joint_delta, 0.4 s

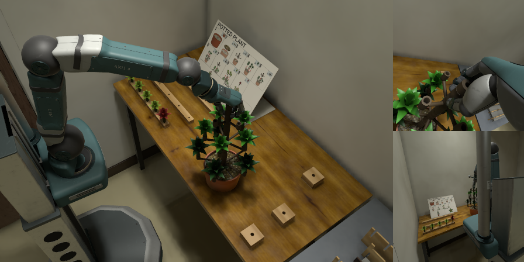R joints 23 1 108 31 14, 545 -178 1142, 12 11 -99, 83 -56 3, 12, tips 16 33 124, 25 59 125, 5 60 124. Torso joints 598. Base. Camera 104 -806 1976, 29 56 -77, 88 -47 0

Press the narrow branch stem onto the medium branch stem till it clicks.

R499510511486502488t502526489i497486495m500490496 T499 B500500500
